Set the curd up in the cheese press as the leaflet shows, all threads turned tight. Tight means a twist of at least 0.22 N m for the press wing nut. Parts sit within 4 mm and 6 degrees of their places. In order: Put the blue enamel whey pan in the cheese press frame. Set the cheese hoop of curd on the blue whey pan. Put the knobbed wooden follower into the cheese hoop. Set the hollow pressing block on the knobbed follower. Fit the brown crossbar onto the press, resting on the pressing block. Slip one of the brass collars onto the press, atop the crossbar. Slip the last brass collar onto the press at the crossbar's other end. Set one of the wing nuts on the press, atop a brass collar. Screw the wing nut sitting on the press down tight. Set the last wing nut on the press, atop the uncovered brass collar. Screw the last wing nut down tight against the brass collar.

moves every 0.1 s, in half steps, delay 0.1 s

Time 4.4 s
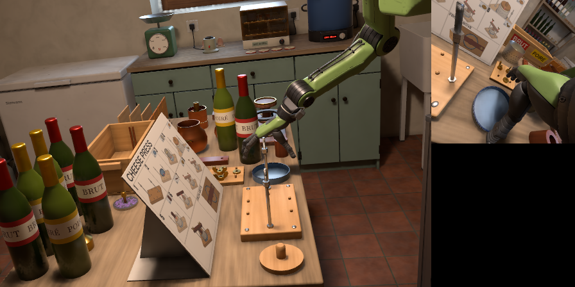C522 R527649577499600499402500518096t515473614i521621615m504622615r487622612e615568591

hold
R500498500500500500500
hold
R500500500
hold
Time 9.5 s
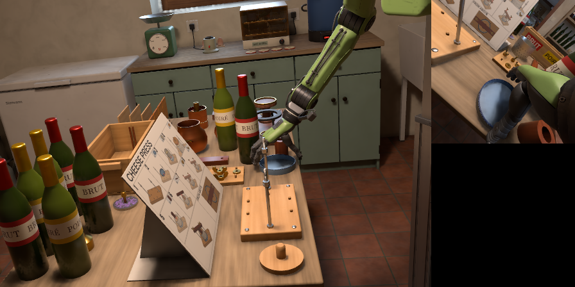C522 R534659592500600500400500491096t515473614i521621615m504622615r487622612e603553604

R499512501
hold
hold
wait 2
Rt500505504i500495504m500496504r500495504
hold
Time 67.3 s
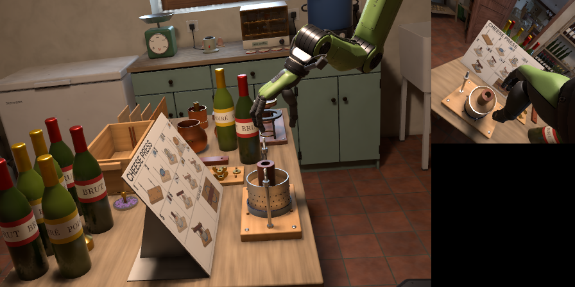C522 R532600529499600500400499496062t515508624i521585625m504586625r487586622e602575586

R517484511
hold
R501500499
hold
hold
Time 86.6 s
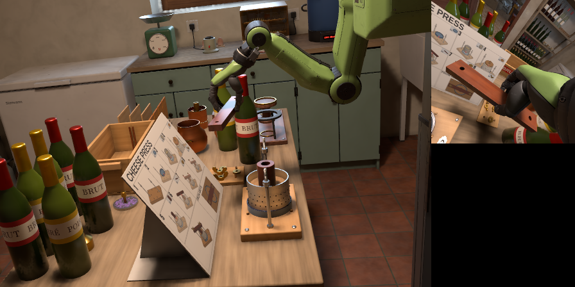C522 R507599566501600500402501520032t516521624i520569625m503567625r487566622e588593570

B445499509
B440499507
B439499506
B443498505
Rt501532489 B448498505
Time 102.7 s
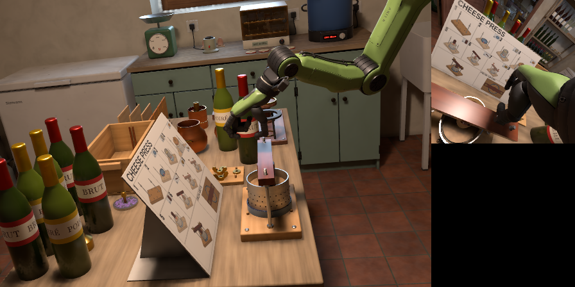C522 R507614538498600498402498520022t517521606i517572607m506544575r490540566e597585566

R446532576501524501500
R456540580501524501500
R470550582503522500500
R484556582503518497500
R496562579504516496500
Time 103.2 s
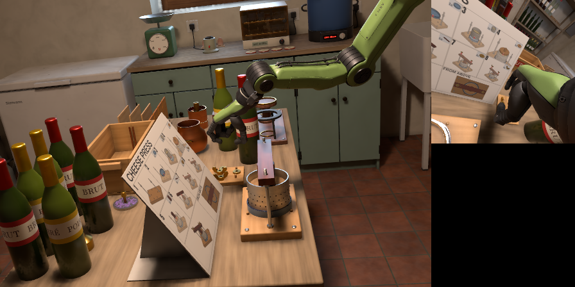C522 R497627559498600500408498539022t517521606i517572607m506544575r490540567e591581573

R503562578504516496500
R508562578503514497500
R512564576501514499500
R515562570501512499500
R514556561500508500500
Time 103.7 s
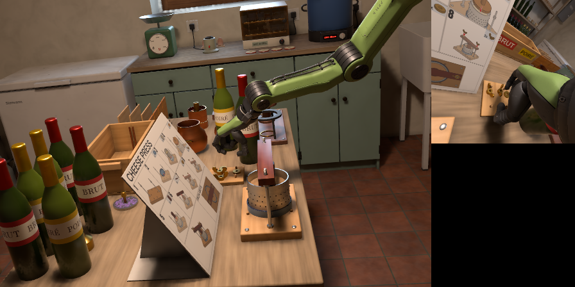C522 R500646581502600502415500552022t517521606i517572607m506544575r490540567e591579577

R511548541497506503500
R507538524496506504500
R504524510
hold
R500500500500500500500
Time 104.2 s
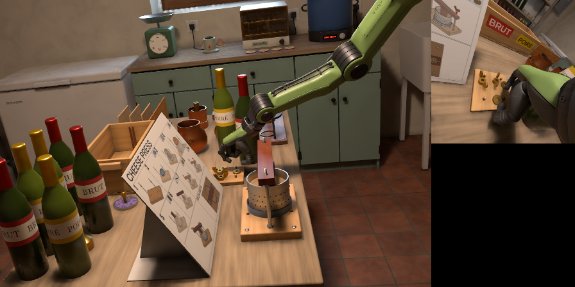C522 R501654585500600500416500555022t517521606i517572607m506544575r490540567e591579577

R500498500
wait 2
R500502500
R497512500500498500500
R496522501500494500500
R497526500500492500500
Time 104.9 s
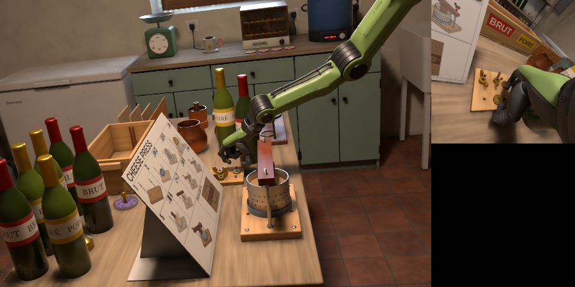C522 R500657586500600500415500552022t517521606i517572607m506544575r490540567e590578576

R499526501500494500500
R500520500500496500500
R501514501500496500500
R500512500500496500500
R500510500
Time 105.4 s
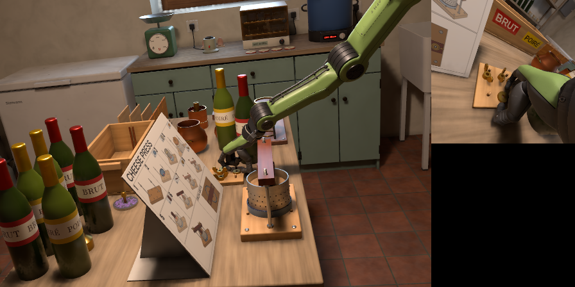C522 R500662586500600500413500549022t517521606i517572607m506544575r490540567e587578573

R501506499500498500500
Ri500501501
hold
Rt499500500
hold
Ri499502501
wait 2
Rt500505500i500496501
Rt501505500
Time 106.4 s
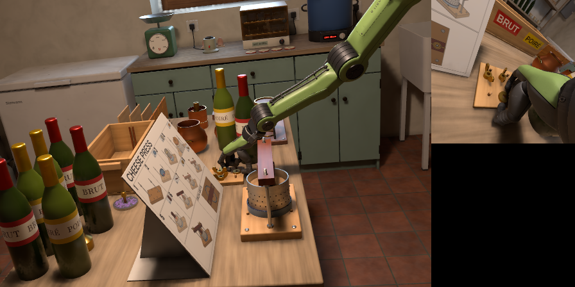C522 R500662586499600500412499548022t516521606i517572607m506544575r490540567e587578573

hold
Rt501502500i501495500
hold
Rt500502500i501495500
Rt500502500i500495500
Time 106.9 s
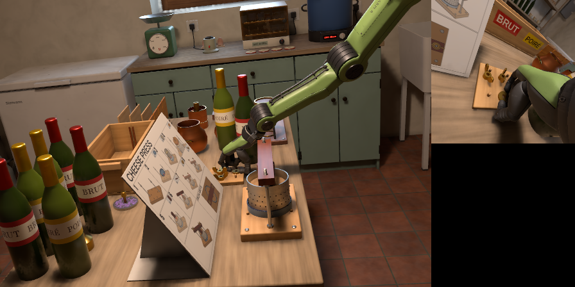C522 R500662586499600500412499548014t517526606i518567607m506544575r490540567e587578573

Rt500503500
Rt500503500i500496500
Rt500500499i500498500m500500499r500500499
Rt500503498i501495498m500500497r500500497
Rt501507497i502492496
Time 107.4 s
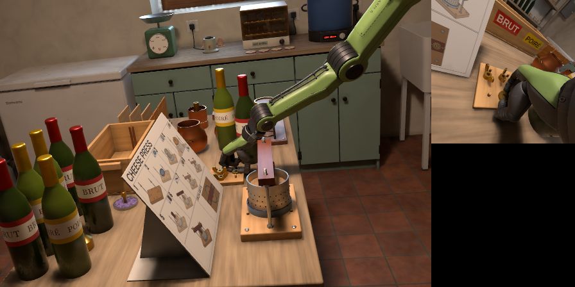C522 R500662586499600500412499548011t517528606i518564607m506544574r490540566e587578573

Rt501508498m500500497r500500497
R503504500t501508497i501491497m500500497r500500497
Rt501508497m500500497r500500497
Rm500500497r500500497
Rm500500497r500500497
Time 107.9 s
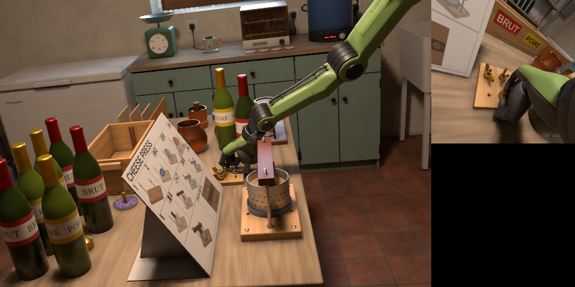C522 R500662586500600500412500548010t517529606i518564607m506544569r490540561e586578573

hold
Rm500500497r500501497
R504502501
R504498501500502500500m500500497
R501492501500504500500i502490496m500501498r500501499
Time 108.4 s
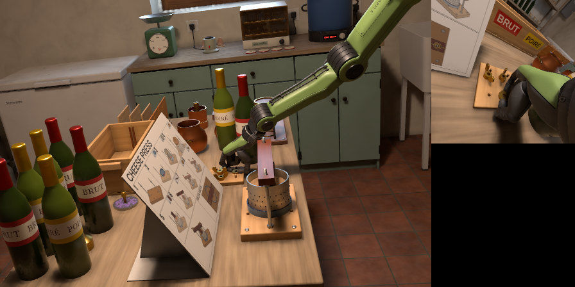C522 R500662586500600500412500548010t517529606i518564607m506544565r490541557e587578573

R501486501
R500482500500504500500
R500478500500506500500
R499462496501508499500
R498442487501508499500
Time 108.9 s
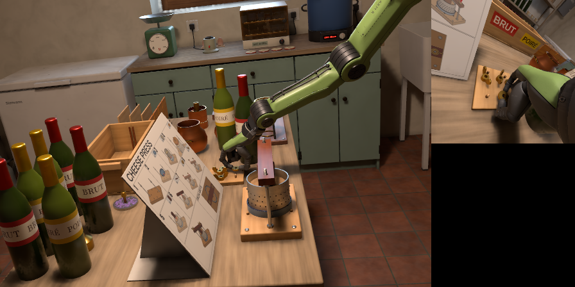C522 R500657586500600500415500552010t518529607i518564607m506545563r490542556e590579576

R500426472501508499500
R504418456
R511414446501498501500
R518414442501494501500
R525414440503492500500
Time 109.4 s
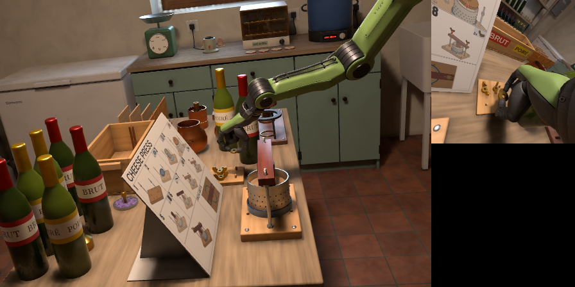C522 R502635576500600502416499555010t518529607i518564607m506545563r490542556e595579581

R532414439503490500500
R540422436501486501500
R547432429500482500500
R553448428499480499500
R554466430496480499500
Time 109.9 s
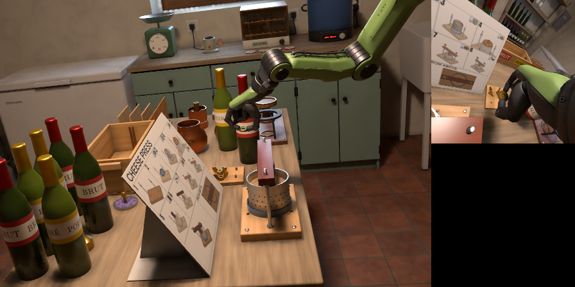C522 R512614559498600503410497544010t518529607i518564607m506545563r490542556e600582581

R547484440494482497500
R533498457497486497500
R522506474497490497500
R510506487
hold
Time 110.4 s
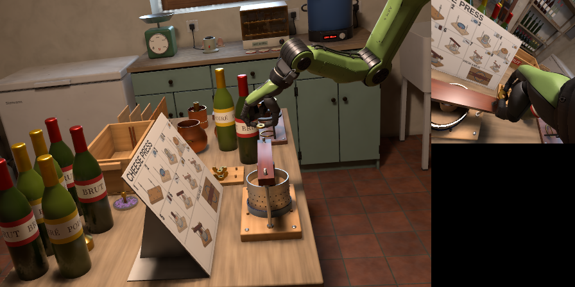C522 R522611547500600500405500532010t518529607i518564607m506545563r490542556e606585578

hold
hold
hold
R500506500501496499500
R501514499503494497500
R503518500501494499500
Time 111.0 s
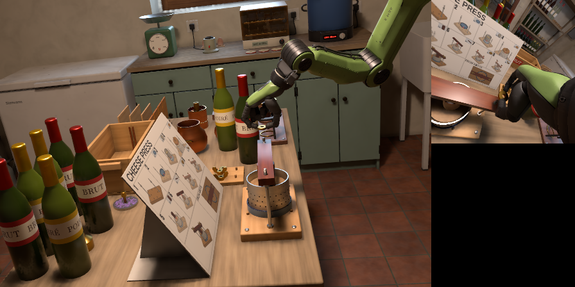C522 R522613547501600501404500530010t518529607i518564607m506545563r490542556e606585577

R503520500503494500500
R501518501500494500500
R500514500500496500500
R500508500
hold
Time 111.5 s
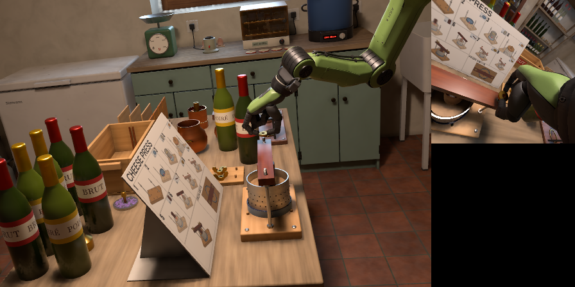C522 R522617547501600502403500526010t518529607i518564607m506545563r490542556e608586577

hold
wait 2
R500504500
R500508500499500501500
R501510499
R500508500500498500500
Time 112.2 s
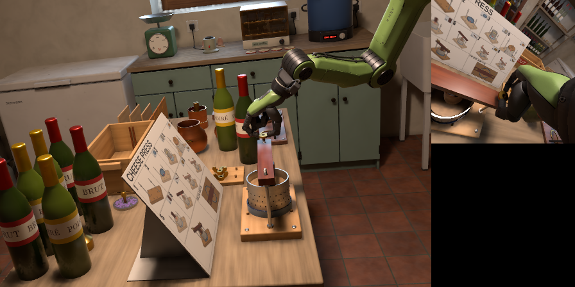C522 R522618547500600501403500526010t518529607i518564607m506545563r490542556e608586577

R500506500
hold
hold
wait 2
R503504500t501506497i501493498r500501500
R503508500500498500500t500504497i500495498
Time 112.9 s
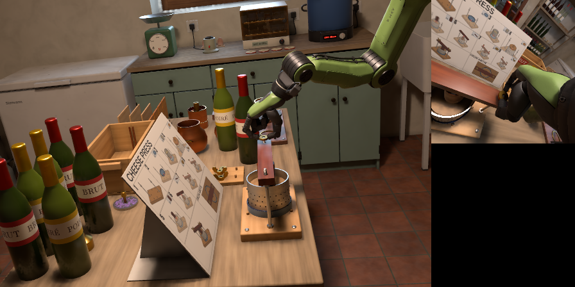C522 R522619547501600501403500525010t518529607i518564608m506545563r490542556e609586577

R500510500t500503498i500496499
R500510500t500502499i500497499m500500501
Rt500501499m500500502r500499502
Ri501498499m500499503
Ri500498499m500499503r500499503
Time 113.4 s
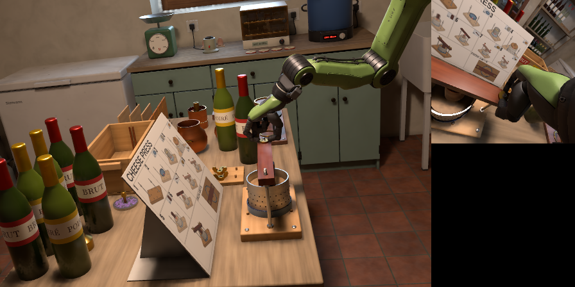C522 R522622547501600501403500524010t518529607i518564608m506545564r490542557e610586577

Rt499500499m500499503r500499503
Rt500500499i500499499
Rt500500499i500499500m500500499r500500499
Rt500499500i500501500r500501498
Rt500498500i500502500
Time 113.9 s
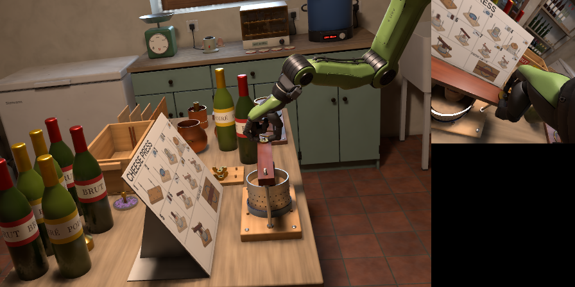C522 R522622547501600501403500524010t518529606i517564608m506544567r490541559e610586577

Rt500496501i500504500
Rt500495501i500506500
Rt499494501i499506500m500500504r500499504
Rt499496500m500500506r500499505
Rm500500506r500499505
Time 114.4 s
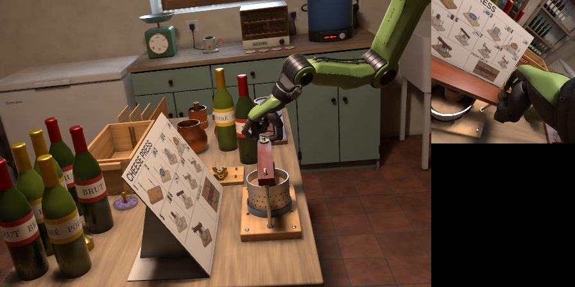C522 R522622547501600501403500524020t517522607i517571608m506543568r490541560e610586577

Rm500500504r500499504
hold
Rm500500502
R500496500r500500501
R500486500
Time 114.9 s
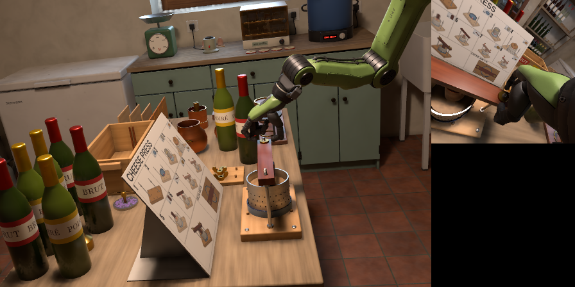C522 R522622547501600501403500524022t517521607i517572608m506543574r490540565e609586577

R500470500500504500500
R497452500500508503500
R487444504500512503500
R459458519501516501500
R428478534503520500500
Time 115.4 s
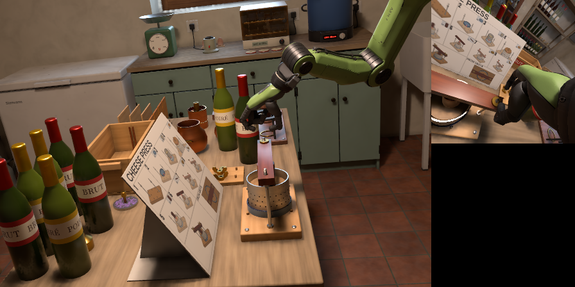C522 R520611548499600502405498531022t517521607i517572608m506543574r490540566e603584578

R413492544500524500500
R413498547499526499500
R424498546497522500500
R437496542499520501500
R454496533499516501500
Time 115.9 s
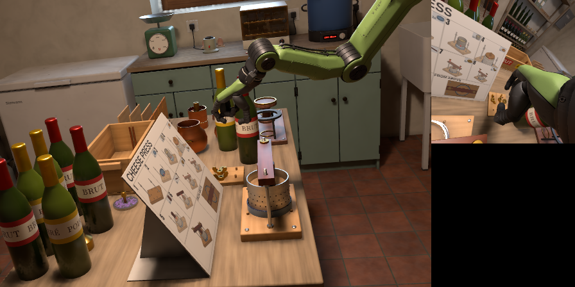C522 R499609560500600501414500550022t517521607i517572608m506543574r490540566e586577574

R468496525499510501500
R485498513
R496498504500502500500
hold
hold
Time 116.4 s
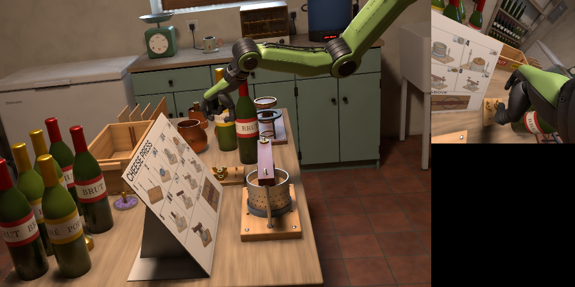C522 R493609564500600500417500556022t517521607i517572608m506543574r490540566e582575573

R500502500
R500510500e501510501
R500522500e501524501
R500538500e501538501
R500548500e503544500
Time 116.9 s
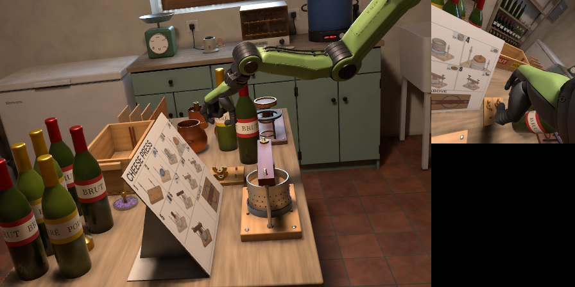C522 R493614564500600500417500556022t517521607i517572608m506543574r490540566e583579574

R501554499e503546500
R501548499e503544500
R500542500e500542500
R499542499e500542500
R499540499e500542500
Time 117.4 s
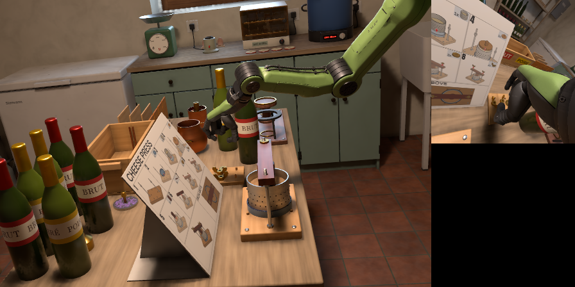C522 R493628564500600500417500556022t517521607i517572608m506543574r490540566e583592574

R500530500e499540501
R500514500e499524501
hold
hold
hold
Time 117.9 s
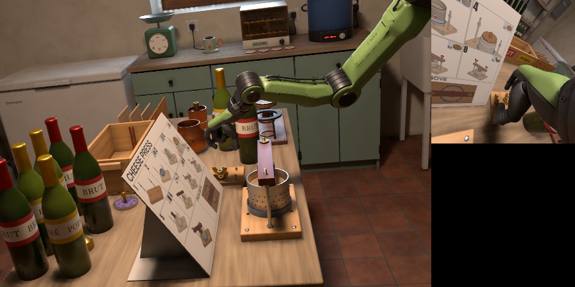C522 R492631564500600500417500556022t517521607i517572608m506543574r490540566e582597574

hold
R496514518500504500500
R491526541501510499500
R487538562501514499500
R486544578503518500500
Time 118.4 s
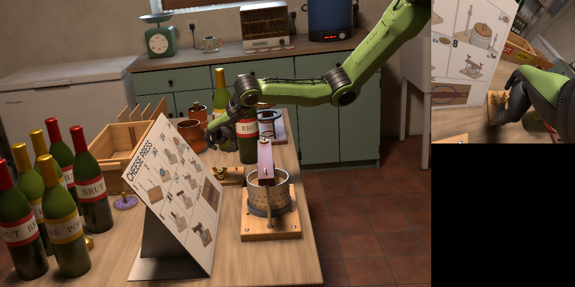C522 R491636572501600501421500562022t517521607i517572608m506543574r490540566e582596576

R489548584503520500500
R493546582501518501500
R497546572501516501500
R499544558499512501500
R502538538497508503500
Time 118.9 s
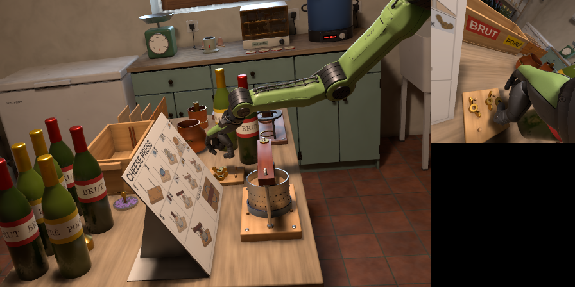C522 R489649592501600501432500573022t517521607i517572608m506543574r490540566e580592579

R503530520497506503500
R503518506
hold
hold
hold
hold
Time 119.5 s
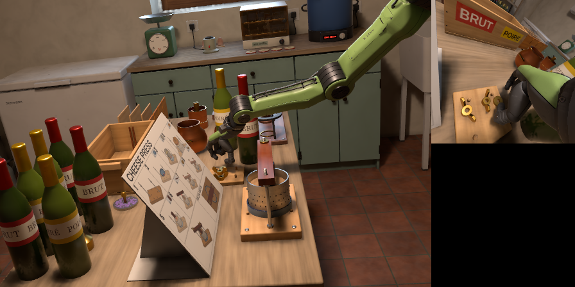C522 R489654594500600500434500575022t517521607i517572608m506543574r490540566e580592579

R503516503500496500500
R503530503500492500500
R503532500500492500500
R500526500500492500500
R500520500500494500500
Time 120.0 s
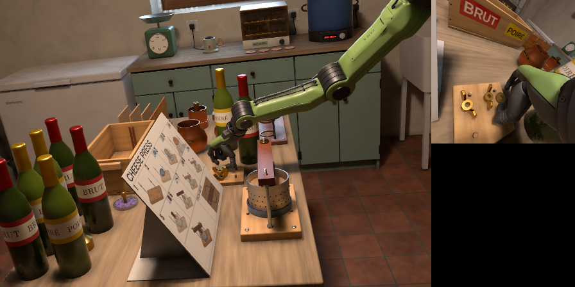C522 R490661595500600500429500571022t517521607i517572608m506543574r490540566e580593578

R501514499500496500500
R501508499
R501506499500498500500
hold
hold
